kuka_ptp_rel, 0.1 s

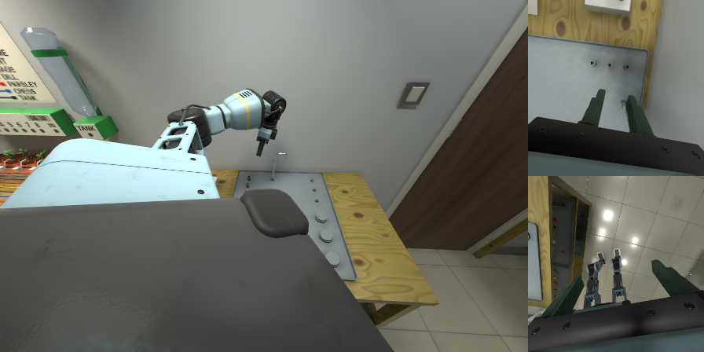R joints 105 39 -56 131 -71 116 -85, 325 -168 348, 0 0 -100, 0 -100 0, 110. L joints 85 82 -63 72 -104 102 -45, 369 692 207, -21 13 -97, 55 84 -1, 35. Torso joints 461. Base. Head 66 39. Camera 114 78 609, 32 71 -63, 91 -41 0

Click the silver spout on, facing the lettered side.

L: PTP_REL {A1 2.13, A2 -4.28, A3 0.46, A4 -6.60, A5 -2.52, A6 0.18, A7 -1.28}
